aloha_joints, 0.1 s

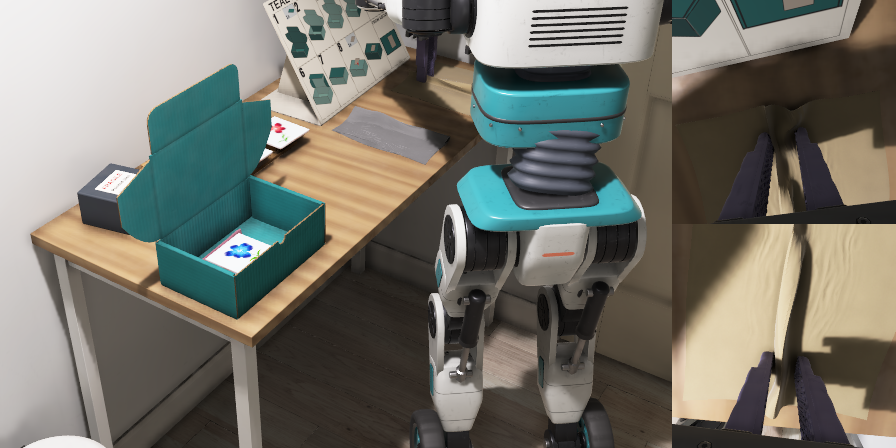R joints 76 6 -98 72 -100 77 -160, 479 9 13, 0 0 -100, 74 -67 0, 24. L joints 75 13 -90 50 -99 78 -94, 589 129 13, 0 0 -100, 74 -67 0, 24. Torso joints 373. Base. Camera -1606 572 1106, 82 -8 -57, -10 -99 0
[1.307, 0.235, -1.573, 0.878, -1.730, 1.356, -1.643, 0.19, 1.330, 0.106, -1.703, 1.252, -1.754, 1.346, -2.797, 0.19, 0.373, 0.000, 0.000, 0.000]

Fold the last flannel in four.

[1.300, 0.230, -1.575, 0.867, -1.732, 1.348, -1.649, 0.11, 1.325, 0.107, -1.707, 1.248, -1.757, 1.340, -2.800, 0.11, 0.372, 0.000, 0.000, 0.000]
